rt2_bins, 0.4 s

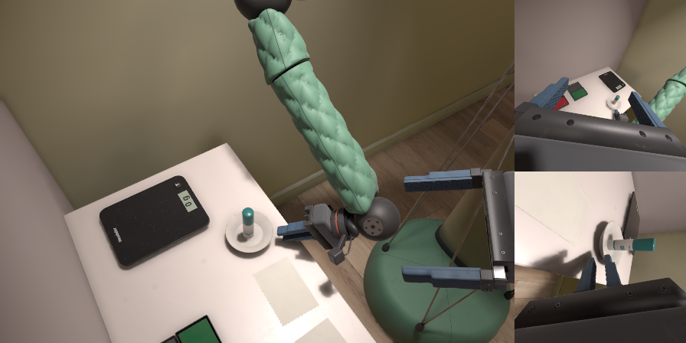R 662 -167 33, 65 -54 -53, 41 -34 85, 17. L 672 73 440, 66 -64 -39, -70 -71 0, 110. Camera 951 182 858, -32 -51 -80, -85 52 0

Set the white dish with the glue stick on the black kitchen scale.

0 139 118 121 129 128 128 216 128 128 128 128 128 128 0
